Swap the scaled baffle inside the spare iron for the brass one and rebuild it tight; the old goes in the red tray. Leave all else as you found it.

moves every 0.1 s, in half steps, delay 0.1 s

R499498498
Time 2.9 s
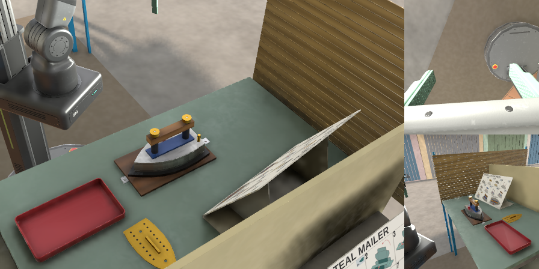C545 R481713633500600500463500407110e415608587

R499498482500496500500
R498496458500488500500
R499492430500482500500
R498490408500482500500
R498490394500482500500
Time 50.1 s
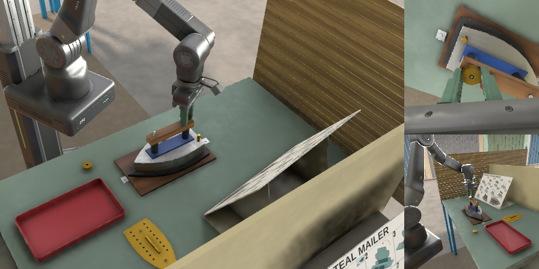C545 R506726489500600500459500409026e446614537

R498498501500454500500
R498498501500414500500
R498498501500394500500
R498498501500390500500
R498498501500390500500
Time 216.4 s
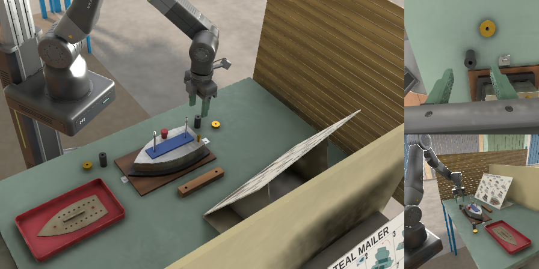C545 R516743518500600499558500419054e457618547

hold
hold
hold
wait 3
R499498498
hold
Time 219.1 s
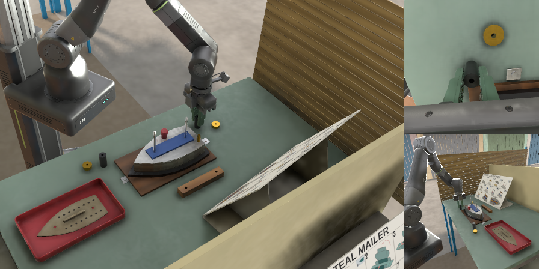C545 R516754518500600500558500419021e464623546

R497452495
R492428486
R488414477
R486410469
R485410463
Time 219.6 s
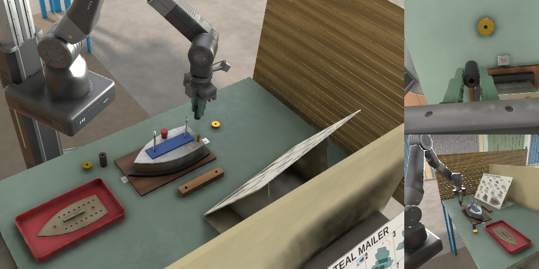C545 R515737515500600500559500419021e452615546

R484410461
R483412457
R482416453
R478432442
R472456427
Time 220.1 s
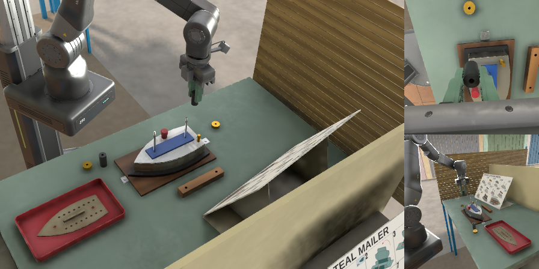C545 R511714503500600500559500419021e440611544

R474490430
R480526450
R490536473
R495524491
R497510499
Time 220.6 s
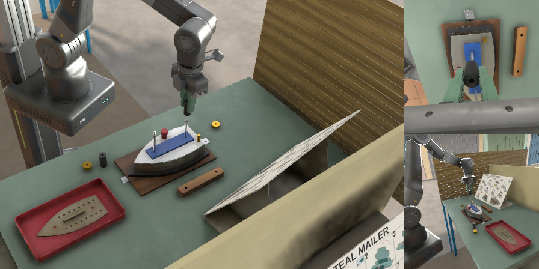C545 R506716489500600500558500419021e442612539

hold
hold
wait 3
R497498504
hold
hold
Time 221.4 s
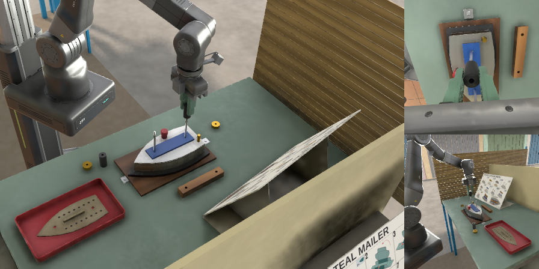C545 R506716489500600500558500419021e442612539

hold
R498500501
R498504501
R498508501
R498510501
R498510501
R498510501
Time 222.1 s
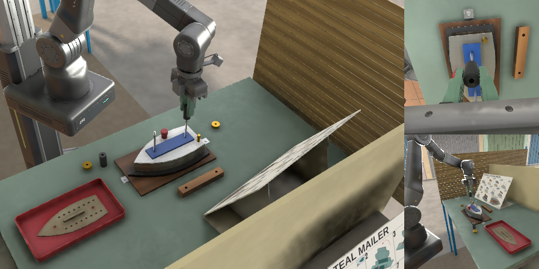C545 R506719489500600500558500419021e443613538

R498510501
R496510502
R496510502
R498510501
hold
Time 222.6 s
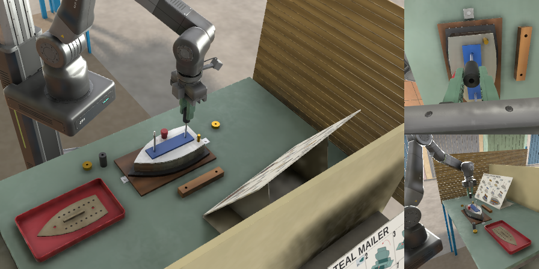C545 R506722489500600500558500419021e444613538

hold
hold
R498526501
R498552501
R498564501
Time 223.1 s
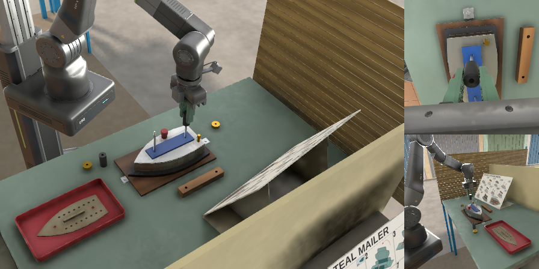C545 R506728489500600500558500419021e447615536

R498560501
R498542501
R498524501
R498508501
R498502501
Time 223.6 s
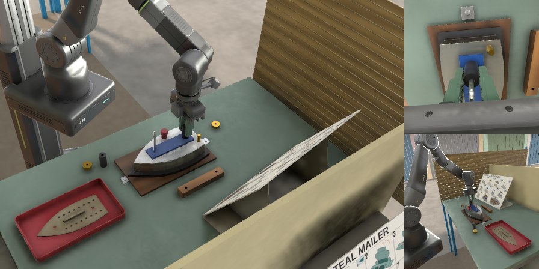C545 R506738489500600500558500419021e452618534

hold
hold
R498500501500500500517
hold
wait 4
R498484501
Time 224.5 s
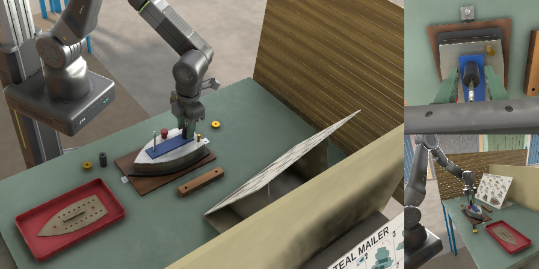C545 R506738489500600500558500419038e452618534

R498458501
R498426501
R498402501
R478406496
R441430487
